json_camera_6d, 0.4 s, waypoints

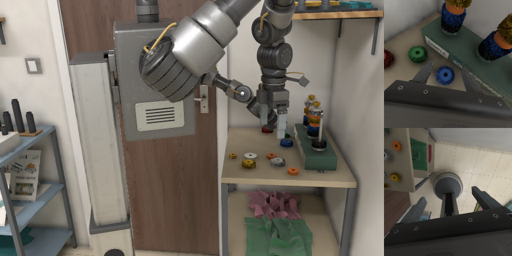R 233 -3 1040, 4 94 35, 20 34 -92, 110. L 432 15 1617, 73 51 46, 33 32 -89, 68. Base. Camera 670, -4 -94 -35
{"right": {"position": [0.233, -0.003, 1.040], "rotation": [0.978, -0.110, 0.176, 0.203, 0.336, -0.920], "gripper": 0.110}, "left": {"position": [0.432, 0.015, 1.617], "rotation": [0.599, -0.798, -0.059, 0.334, 0.317, -0.888], "gripper": 0.068}, "base": [0.000, 0.000, 0.000]}

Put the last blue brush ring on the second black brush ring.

{"right": {"position": [0.234, -0.003, 1.040], "rotation": [0.978, -0.109, 0.176, 0.203, 0.336, -0.920], "gripper": 0.110}, "left": {"position": [0.436, 0.062, 1.633], "rotation": [0.599, -0.798, -0.060, 0.333, 0.317, -0.888], "gripper": 0.068}, "base": [0.000, 0.000, 0.000]}
